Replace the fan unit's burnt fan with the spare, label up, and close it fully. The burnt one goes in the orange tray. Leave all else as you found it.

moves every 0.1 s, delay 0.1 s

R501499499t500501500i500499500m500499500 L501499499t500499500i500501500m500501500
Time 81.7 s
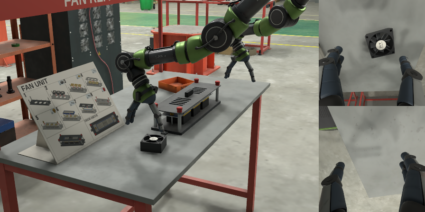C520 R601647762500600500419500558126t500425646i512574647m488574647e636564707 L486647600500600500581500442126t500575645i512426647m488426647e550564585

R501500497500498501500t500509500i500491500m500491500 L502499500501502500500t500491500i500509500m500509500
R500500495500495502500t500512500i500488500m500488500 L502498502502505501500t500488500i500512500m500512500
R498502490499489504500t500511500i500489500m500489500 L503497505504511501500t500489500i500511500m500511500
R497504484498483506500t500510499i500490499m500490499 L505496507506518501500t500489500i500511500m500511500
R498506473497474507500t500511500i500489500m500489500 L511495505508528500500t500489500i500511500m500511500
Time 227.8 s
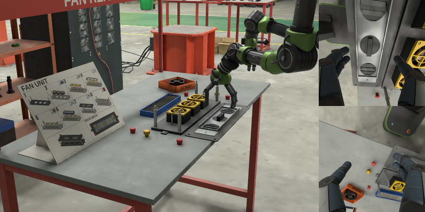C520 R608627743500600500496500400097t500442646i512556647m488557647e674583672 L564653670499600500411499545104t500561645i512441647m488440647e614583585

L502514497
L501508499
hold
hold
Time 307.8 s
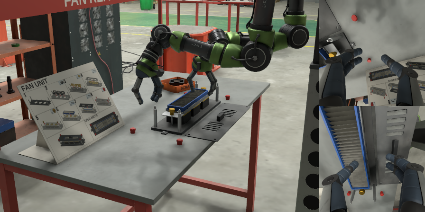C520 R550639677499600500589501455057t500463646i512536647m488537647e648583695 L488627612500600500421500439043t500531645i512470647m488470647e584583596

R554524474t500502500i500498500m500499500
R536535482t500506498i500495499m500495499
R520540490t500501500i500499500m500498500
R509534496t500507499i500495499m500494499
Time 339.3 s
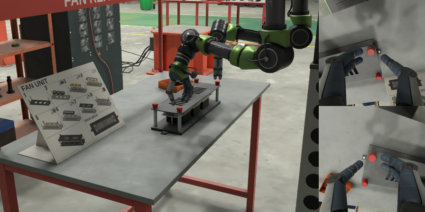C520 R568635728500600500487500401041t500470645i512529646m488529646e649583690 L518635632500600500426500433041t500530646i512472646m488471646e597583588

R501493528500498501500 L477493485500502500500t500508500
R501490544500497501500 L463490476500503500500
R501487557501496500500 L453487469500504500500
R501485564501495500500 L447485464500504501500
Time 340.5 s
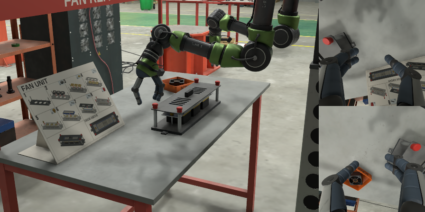C520 R568627765500600500496500400060t500461645i512538646m488538646e635583696 L488627612500600500421500439060t500539646i512462646m488462646e584583596

R501499500
hold
hold
hold
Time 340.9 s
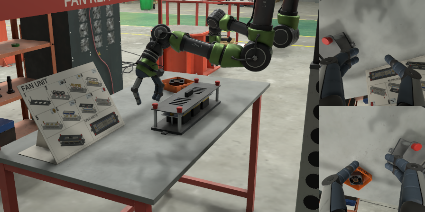C520 R568626765500600500496500400060t500461645i512538646m488538646e635583696 L488627612500600500421500439060t500539646i512462646m488462646e584583596

hold
hold
hold
hold
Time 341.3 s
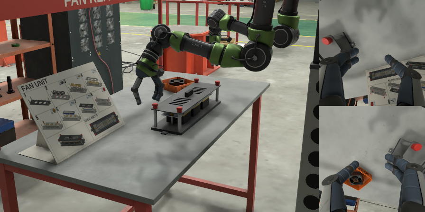C520 R568626765500600500496500400060t500461645i512538646m488538646e635583696 L488627612500600500421500439060t500539646i512462646m488462646e584583596

done
